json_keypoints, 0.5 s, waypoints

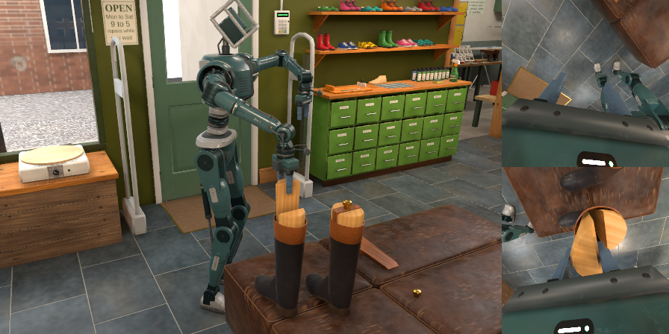R 423 -581 956, 3 -2 -100, 67 -74 4, 43. L 383 251 1037, -1 1 -100, -35 -94 0, 71. Base. Camera 640 -2013 1557, -22 91 -34, 97 24 0
{"right": {"points": [419.5, -578.4, 1075.5, 401.7, -557.7, 954.5, 443.9, -604.5, 956.7]}, "left": {"points": [384.4, 250.1, 1156.8, 367.4, 208.2, 1036.7, 399.0, 293.4, 1036.9]}, "base": [0.0, 0.0, 0.000]}

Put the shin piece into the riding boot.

{"right": {"points": [419.0, -576.3, 1042.2, 404.5, -560.2, 921.2, 440.1, -599.6, 923.3]}, "left": {"points": [383.8, 250.8, 1157.1, 366.9, 208.9, 1037.0, 398.4, 294.0, 1037.1]}}
